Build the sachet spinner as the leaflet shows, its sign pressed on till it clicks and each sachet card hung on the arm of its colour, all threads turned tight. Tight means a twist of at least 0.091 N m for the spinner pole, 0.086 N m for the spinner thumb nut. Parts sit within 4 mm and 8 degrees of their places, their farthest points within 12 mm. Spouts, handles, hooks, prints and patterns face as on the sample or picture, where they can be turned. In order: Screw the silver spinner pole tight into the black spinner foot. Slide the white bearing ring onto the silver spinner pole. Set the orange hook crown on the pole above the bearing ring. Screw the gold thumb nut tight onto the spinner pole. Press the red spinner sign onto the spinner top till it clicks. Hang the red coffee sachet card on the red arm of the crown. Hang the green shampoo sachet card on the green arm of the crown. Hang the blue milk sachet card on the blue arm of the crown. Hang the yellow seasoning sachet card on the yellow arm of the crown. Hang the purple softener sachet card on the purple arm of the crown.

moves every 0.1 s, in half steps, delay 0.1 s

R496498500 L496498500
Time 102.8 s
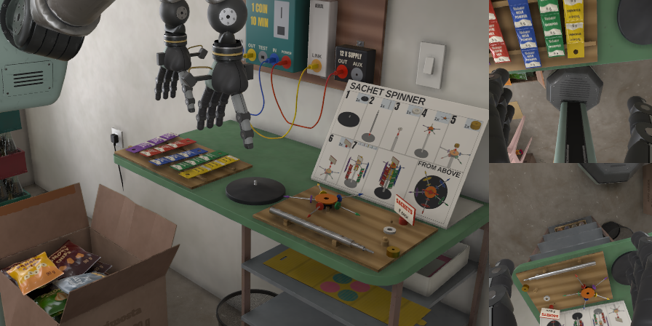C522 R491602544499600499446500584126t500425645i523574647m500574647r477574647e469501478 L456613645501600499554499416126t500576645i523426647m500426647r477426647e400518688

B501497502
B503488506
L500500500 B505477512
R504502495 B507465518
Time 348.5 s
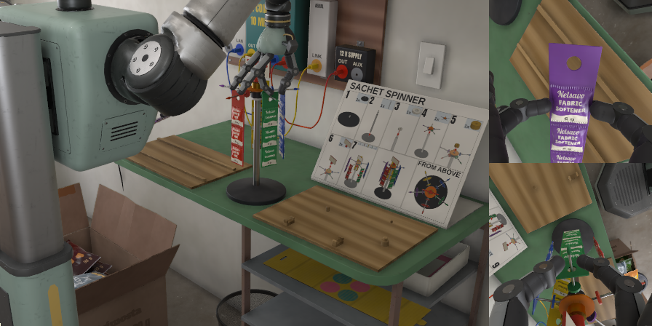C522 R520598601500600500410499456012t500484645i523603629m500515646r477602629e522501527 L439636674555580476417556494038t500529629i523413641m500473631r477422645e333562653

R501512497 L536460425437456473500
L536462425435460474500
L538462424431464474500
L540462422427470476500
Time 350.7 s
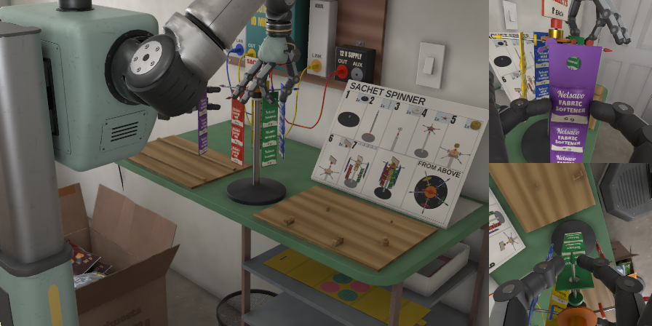C522 R520600601500600500411500455012t500484645i523603629m500515646r477602629e522502528 L473612630592500460460498408038t500529629i523413641m500473631r477422645e342570657

hold
L504498502
L510498513502500499500
L520496525504502500500
L528496532505504501500
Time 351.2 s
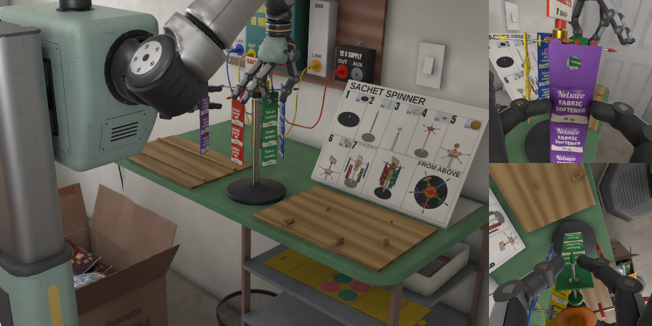C522 R520600601500600500411500455012t500484645i523603629m500515646r477602629e522502528 L476612633592500460460500408038t500529629i523413641m500473631r477422645e344570658

L535496523
L538498510
L535498493
L532498483
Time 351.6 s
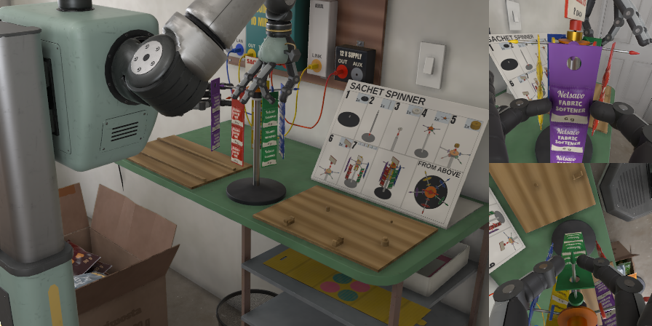C522 R520600601500600500411500455012t500484645i523603629m500515646r477602629e522502528 L484612636591501459459501409038t500529629i523413641m500473631r477422645e351571661

L528498481
L529500483
L529502483e538500512
L527504484e537502511
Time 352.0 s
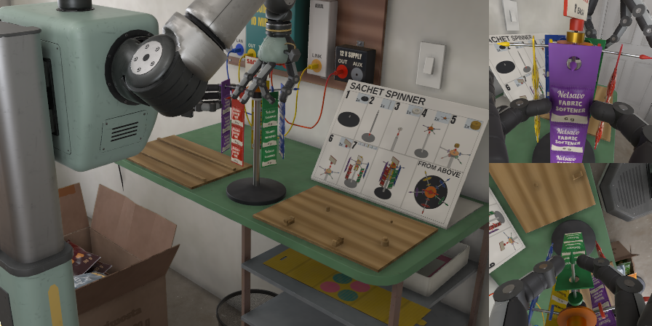C522 R520600601500600500411500455012t500484645i523603629m500515646r477602629e522502528 L490612633591501459459501409038t500529629i523413641m500473631r477422645e358572664

L521504488
L511502491
hold
L500498496
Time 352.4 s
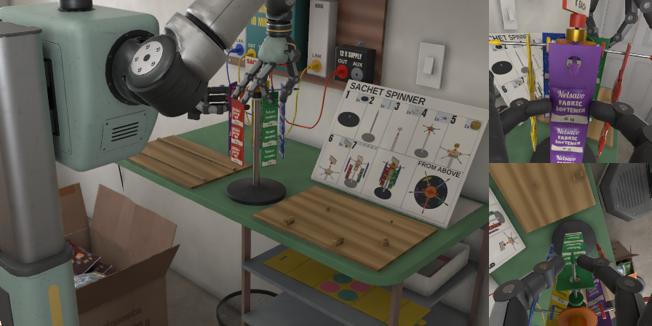C522 R520600601500600500411500455012t500484645i523603629m500515646r477602629e522502528 L493613632591501459459501409038t500529629i523413641m500473631r477422645e361572665

hold
hold
L502500496
L504500495
hold
